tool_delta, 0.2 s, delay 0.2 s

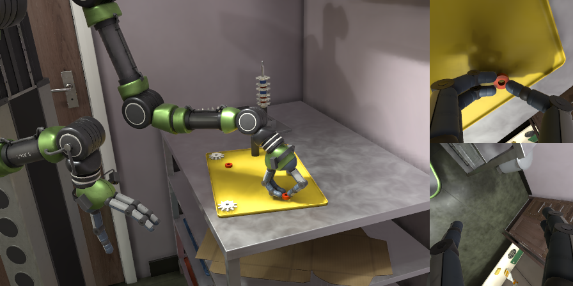R -226 532 771, 54 82 -18, 78 -57 -26, 126, tips 0 -75 146, 12 74 147, -12 74 147. L 155 619 1037, 12 99 -8, 80 -15 -59, 12, tips 0 15 128, 12 -15 130, -12 -14 130. Base. Camera 1435, -3 39 92, 100 7 0

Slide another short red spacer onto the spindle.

R500500500500500500500i500500500m500500500 L545476433500501495488t500495497i500505498m500504498 B500500500
